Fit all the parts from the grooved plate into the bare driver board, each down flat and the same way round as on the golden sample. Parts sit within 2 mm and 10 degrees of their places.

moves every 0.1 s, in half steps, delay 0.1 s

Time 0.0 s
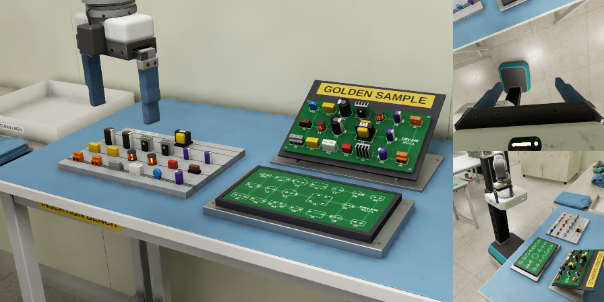C523 R462568445501600500571499429110e380468430

hold
B503500498
B510500494
B520500487
B529499477
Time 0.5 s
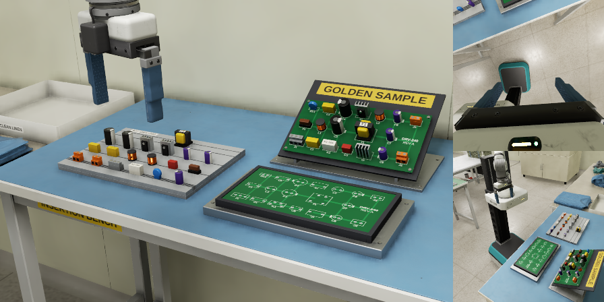C523 R464568447501600500570499429110e381468432

B536499470
B542499465
R501500498 B545498462
B546498460
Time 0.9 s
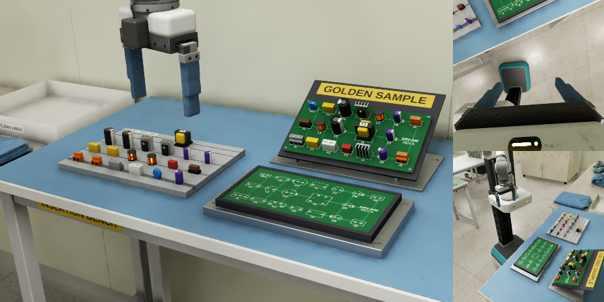C523 R478568451501600500566499425110e393468440

B543498462
B538497465
B531497472
R498500499 B522496482
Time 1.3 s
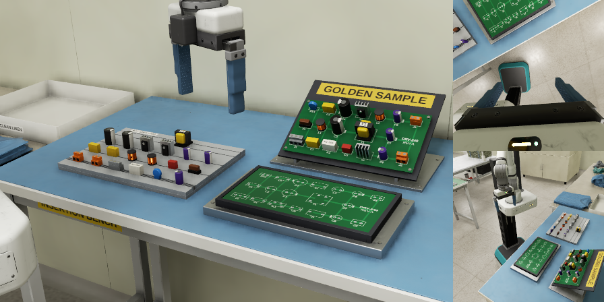C523 R493568452501600500559499419110e408468449

R497500500 B511495492
hold
hold
hold
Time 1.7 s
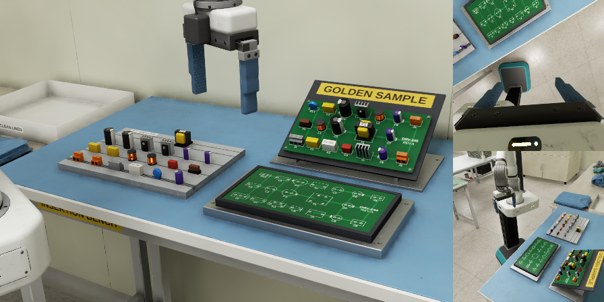C523 R496568452501600500557500418110e412468452

hold
hold
hold
hold
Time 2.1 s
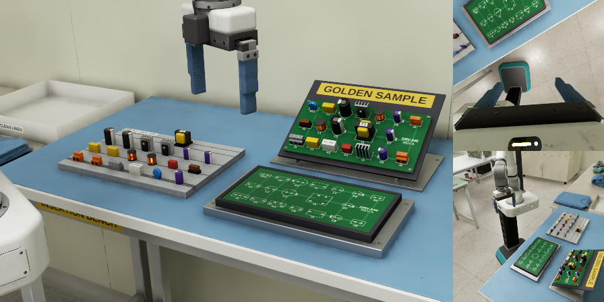C523 R495568452501600500557500418110e412468452

hold
R497504513500502500500 B500500500
R495510529500506500493
R489518548500512500500
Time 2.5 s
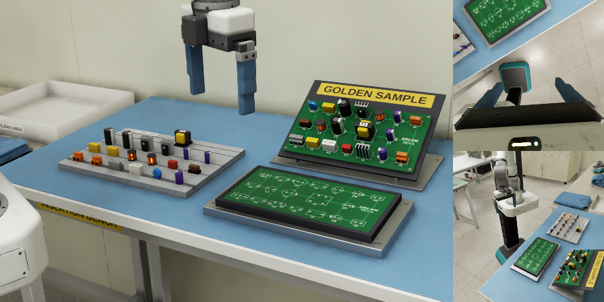C523 R495569453501600500556500417110e412468452

R490526566500518500483
R486534587500526500500
R482538599500532500488
R483540604500534500500
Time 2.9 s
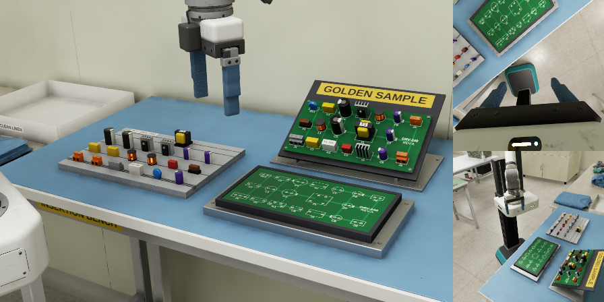C523 R492575469501600499542499409089e413468455

R483540604502536501487
R482538601503538500500
R485538598501540498487
R483536597500540500500
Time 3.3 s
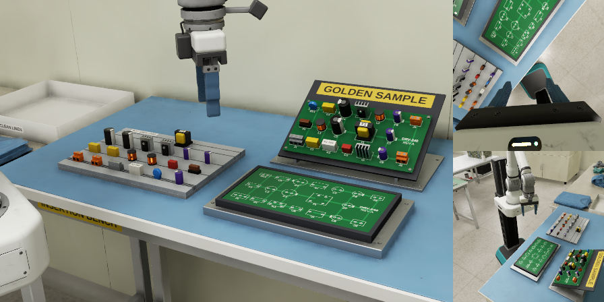C523 R488584491501600499516499401067e418470462

R485536598502540501487
R485538598503538500500
R483538597501538498487
R482538601500540500500
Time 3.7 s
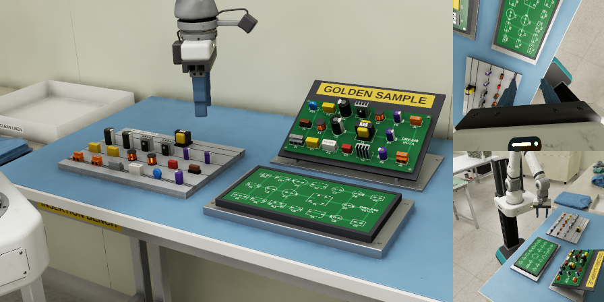C523 R485592512500600499487499401046e424473472

R483540604502538501488
R485548601503536500500
R486554594501532498494
R488558575501526498500
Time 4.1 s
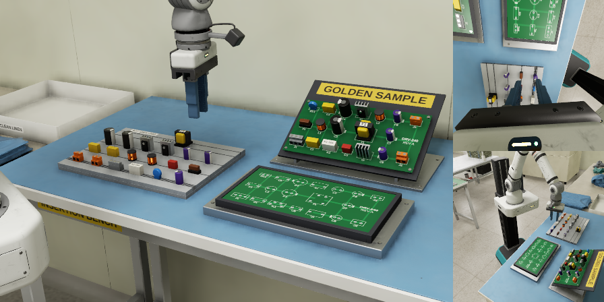C523 R481601533500600499460500408025e430479485

R491558552502520501500
R496548527502512501500
R498534512
R499516504
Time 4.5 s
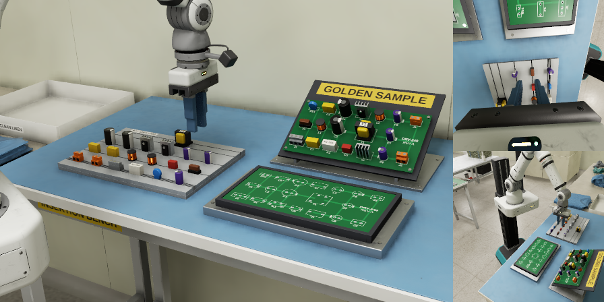C523 R479613543500600499449499414024e434487496

R500504500
hold
hold
R497510497
R494524495
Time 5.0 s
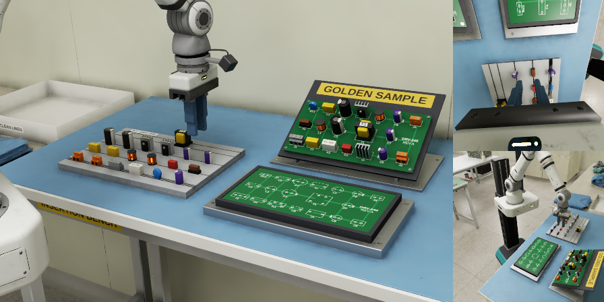C523 R479614543500600500449500414024e435488497

R490538490
R489544488500502500500
R490538490
R493526492
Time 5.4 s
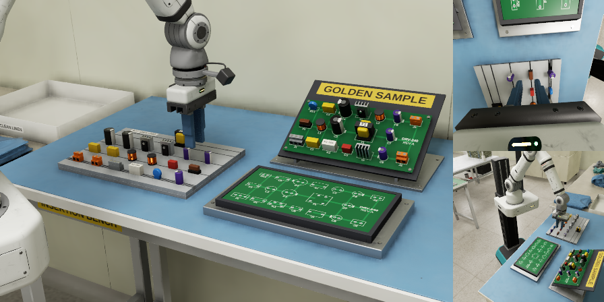C523 R478621541500600500449500414024e437490499

R497512495
hold
hold
hold
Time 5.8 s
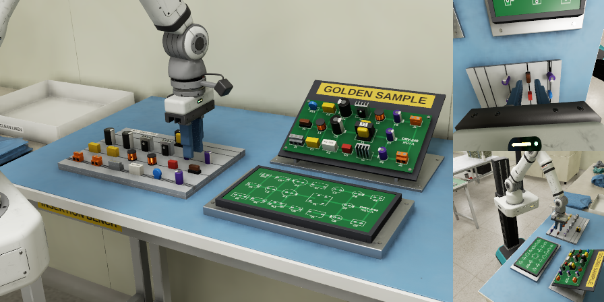C523 R477625540500600500448500414024e438492500

R500510500
R500524500
R500536500
R500538500
R500532500
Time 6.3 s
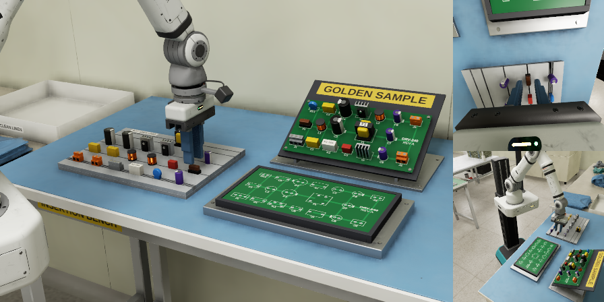C523 R477629540500600500448500414024e440494502

R500522500
hold
hold
R500500500501500498476
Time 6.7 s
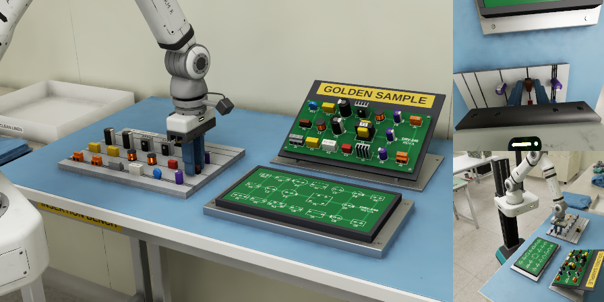C523 R477634540500600500448500414024e443497504

hold
hold
hold
hold
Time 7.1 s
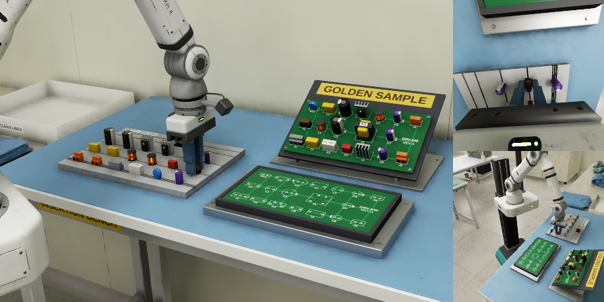C523 R477634540500600500448500414012e442497504

hold
hold
hold
R500486500
R500470500
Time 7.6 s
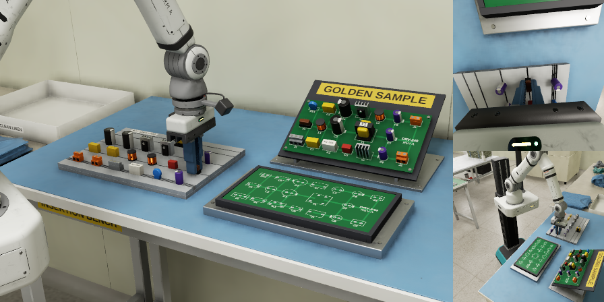C523 R477634540500600500448500414011e442497504

R501452498
R506438492
R530436473
R555446452
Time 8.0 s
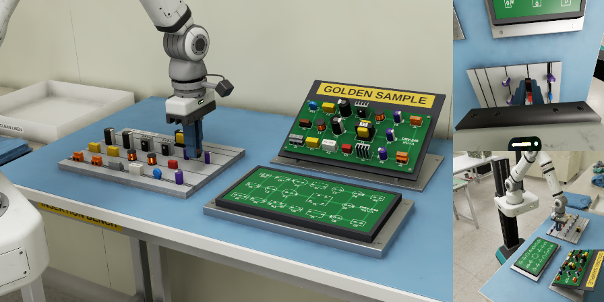C523 R478623539500600500448501414011e439492500

R573464435
R579480430
R579496430
R577508434500502500500
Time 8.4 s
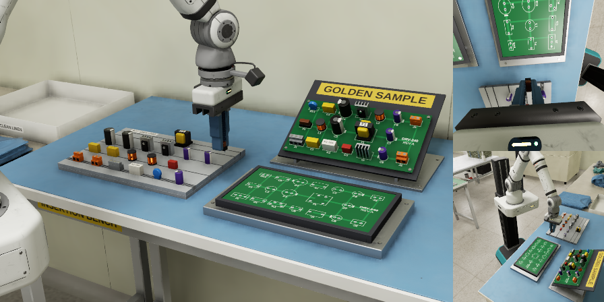C523 R494616526500600501448501414011e442488490

R562522445
R546532460
R525532479498500499500
R509528492
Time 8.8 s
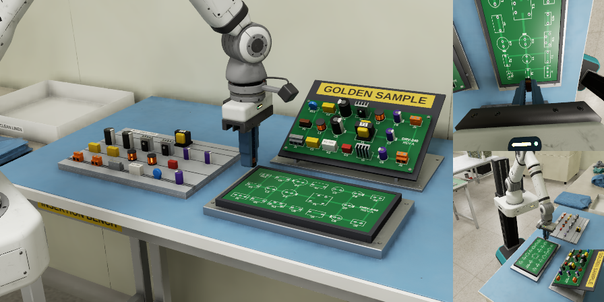C523 R506621515500600501448500415011e451493485

R503514497
hold
hold
hold
R500506503
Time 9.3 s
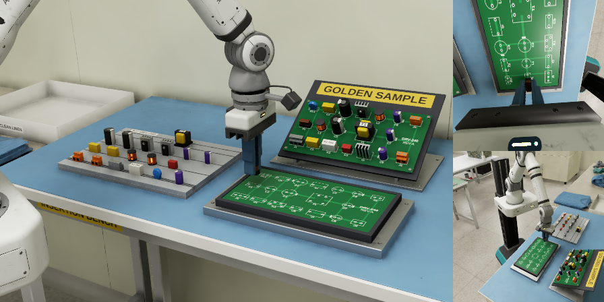C523 R506624515500600500448500415011e454495485

R500514503
R502516501
R500516500
R500514500
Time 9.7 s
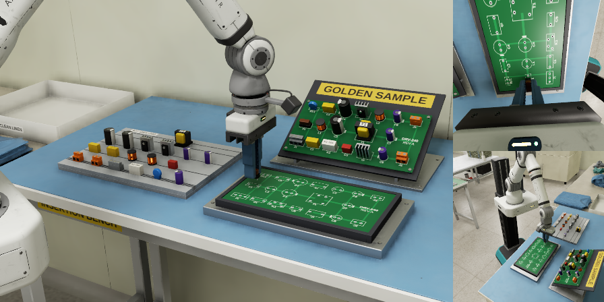C523 R507626515500600500448500415011e455496486

R500514500
R500508500
hold
R498500499
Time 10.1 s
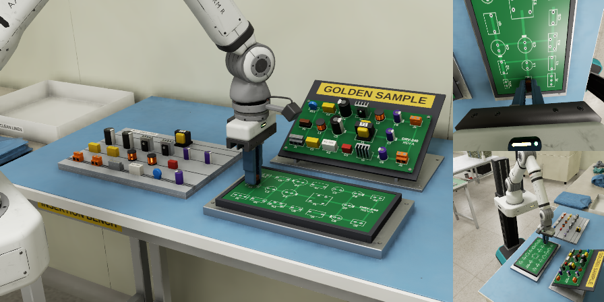C523 R507629515500600500448500415011e456498487

R500502500
R500506500
R500508500
hold
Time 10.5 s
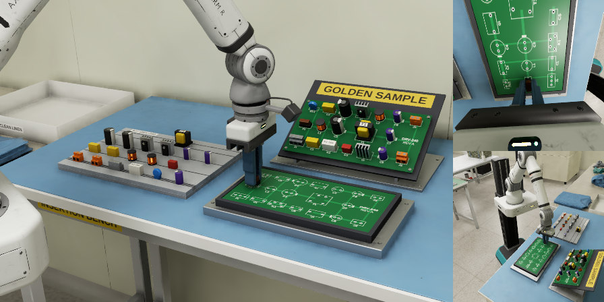C523 R507630515500600500448500415011e456498487

hold
R500502500500500500510
R500502500500500500509
hold
hold
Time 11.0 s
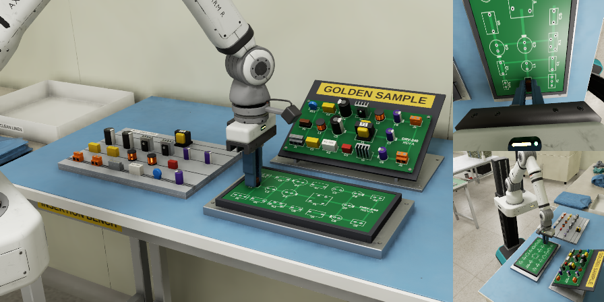C523 R507630515500600500448500415012e457498487

R500496500
R500486500
R499474502
R492458507
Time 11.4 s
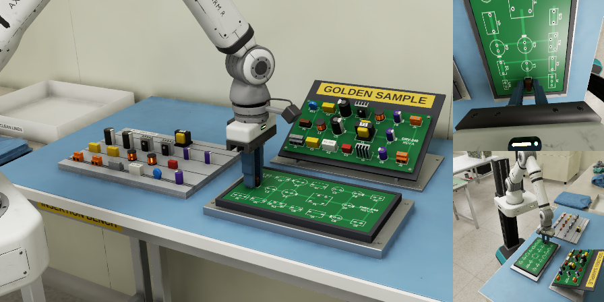C523 R507630515500600500448500415020e456498487

R480448515
R456454532
R434468550
R423484561500498500500
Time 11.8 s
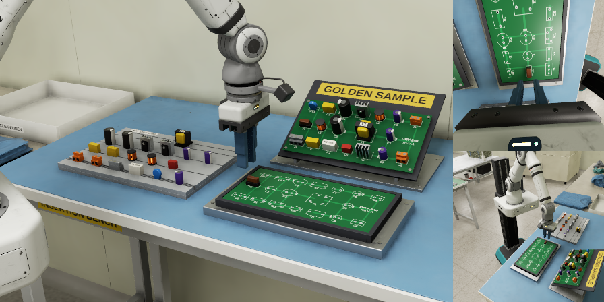C523 R502620519500600500448500415020e449492487

R420494564500498500503
R417498564
R417500564
R418506563499498502500
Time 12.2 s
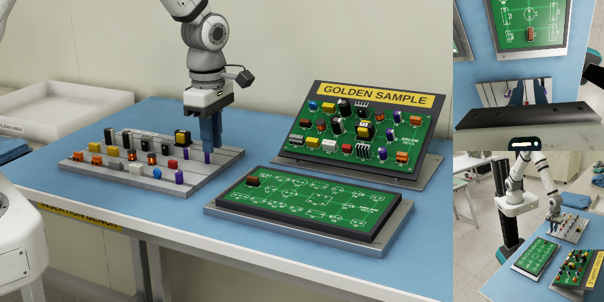C523 R485618532501600500448500414022e440488493

R425510561
R437518549
R450522537
R470524522
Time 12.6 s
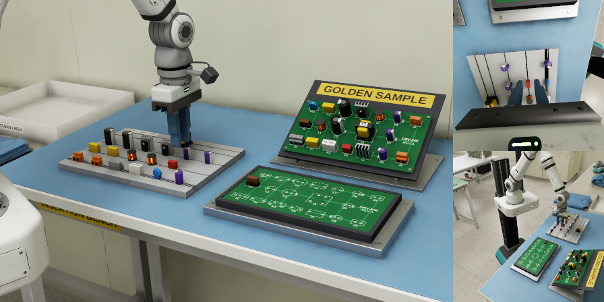C523 R469620544500600499449499414023e432488501

R487520510
R497512503
hold
hold
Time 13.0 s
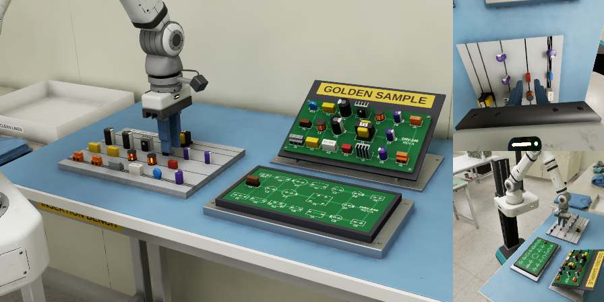C523 R465624547500600499449499414023e432491504

hold
R498512499
R498524499500502500500
R500534500
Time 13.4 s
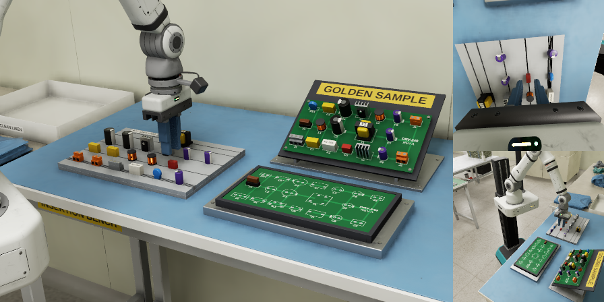C523 R465626547500600500449500414023e432491505

R500536500
R500532500
R500522500
R500510500
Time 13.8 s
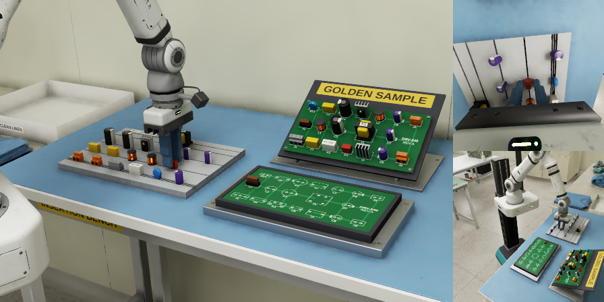C523 R465633547500600499448499414023e435495508

hold
hold
R498500499500500500477
hold
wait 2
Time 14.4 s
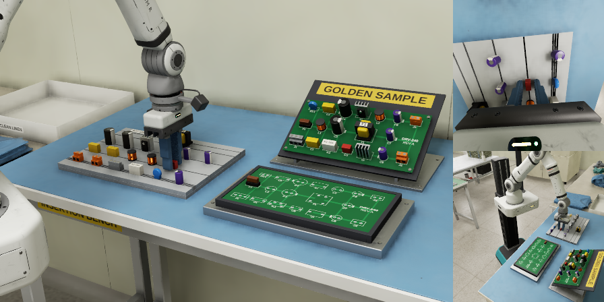C523 R465634547500600500448500414022e436496509

hold
hold
hold
hold
R500486500
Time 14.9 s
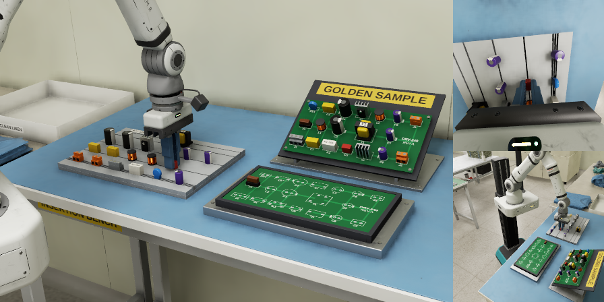C523 R465634547500600500448500414010e436496509

R501470498
R503450497
R509438492
R530438473
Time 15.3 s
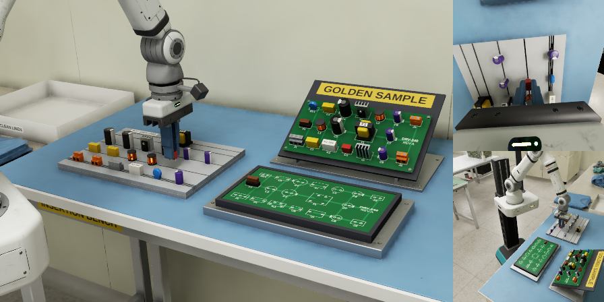C523 R465626547500600500448500414010e433493506

R553446447
R568466432
R575482427500502500500
R578492426
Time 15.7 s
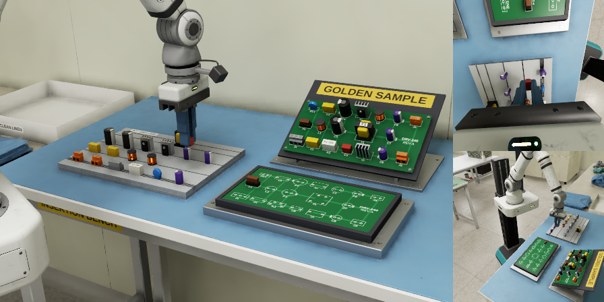C523 R477617536500600500448500414010e434486495

R579494425
R578496422
R577496424
R577496424
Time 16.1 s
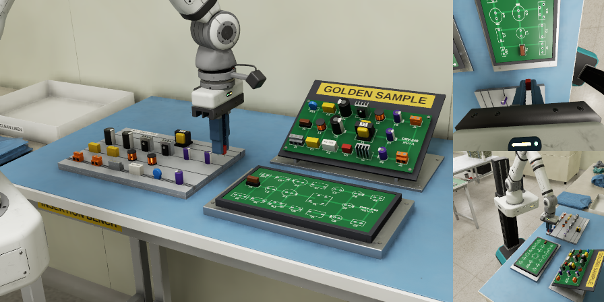C523 R494616519499600500448500415010e442487487

R577496424
R577496424
R576500425
R573508428
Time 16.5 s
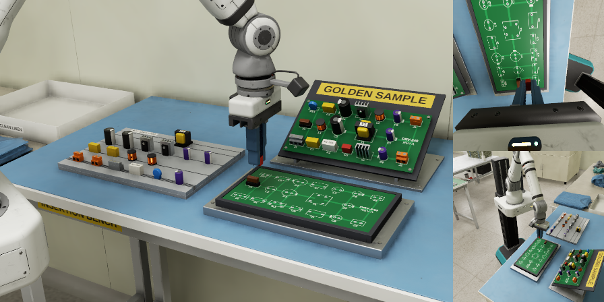C523 R510615503500600500448500415010e450489478

R568520432500500500500
R551534449
R532544470
R513540487
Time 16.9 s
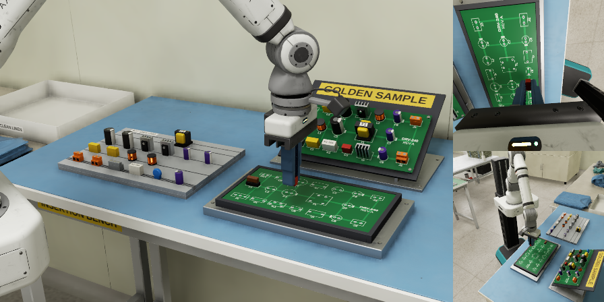C523 R523620491499600500448500415010e460495472

R503528497
hold
R499504502
hold
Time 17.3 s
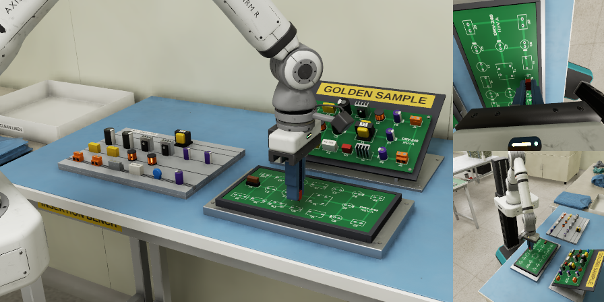C523 R524625490500600500448500415010e463499472

R500500500
R500500500
R500506500
R502514501
R502516501
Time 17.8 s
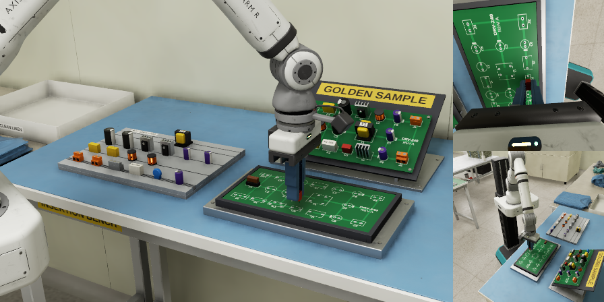C523 R524626490500600500448500415010e464499472

R500514500
hold
R498504499
hold
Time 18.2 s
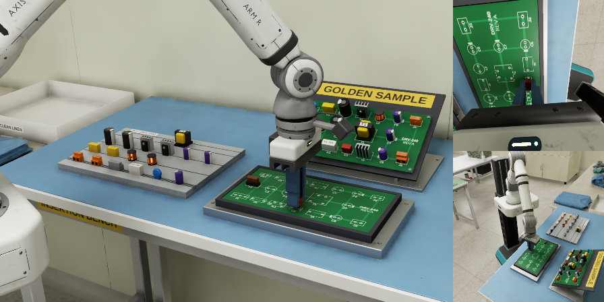C523 R524629490500600500448500415010e465501473

R501502498
R501504498
R500508500
hold
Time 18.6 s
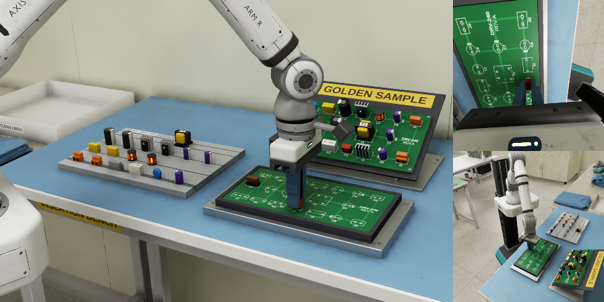C523 R524630490500600500448500415010e466501473

hold
R500502500500500500510
R500502500500500500509
hold
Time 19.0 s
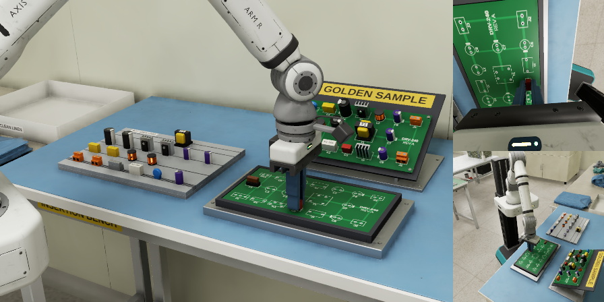C523 R524630490500600500448500415010e466502473

hold
R500496500
R500486500
R496472502
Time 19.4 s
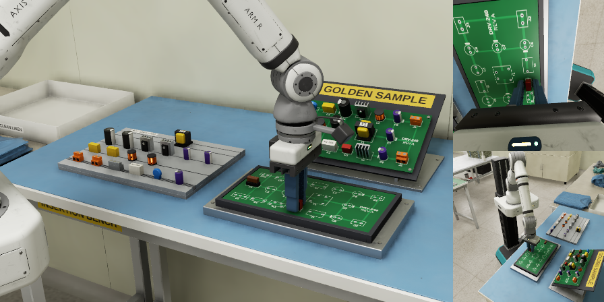C523 R524630490500600500448500415019e466502473

R485454509
R472444519
R445454536
R422472552
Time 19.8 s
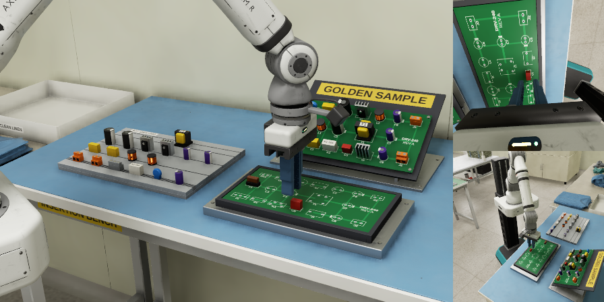C523 R522622492500600500448500415019e460496473

R410488561
R406496563500500500503
R407500561
R407500561
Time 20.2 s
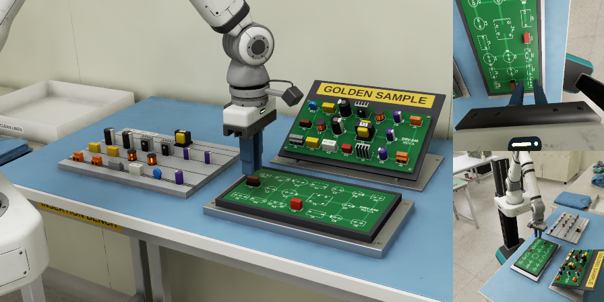C523 R503618504500600500448500415019e449488478

R406500563
R406500563
R406500563502498501500
R406500563
